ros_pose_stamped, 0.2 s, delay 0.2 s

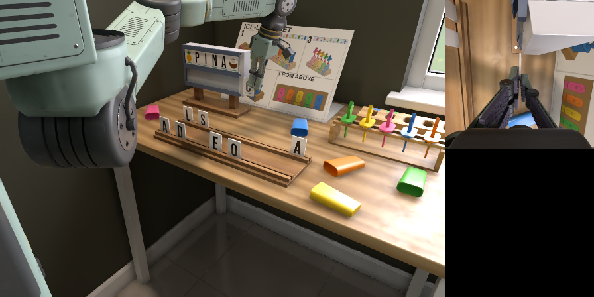R 826 281 127, -7 25 -97, 97 25 0, 2. Camera 123 -398 426, 56 68 -48, 76 -65 -2
pose: {position: {x: 0.8258, y: 0.2810, z: 0.1270}, orientation: {x: -0.608, y: -0.783, z: -0.079, w: 0.105}}
gripper: {position: 0.0019}

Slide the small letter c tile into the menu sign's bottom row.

pose: {position: {x: 0.8240, y: 0.2863, z: 0.1269}, orientation: {x: -0.608, y: -0.783, z: -0.079, w: 0.105}}
gripper: {position: 0.0000}
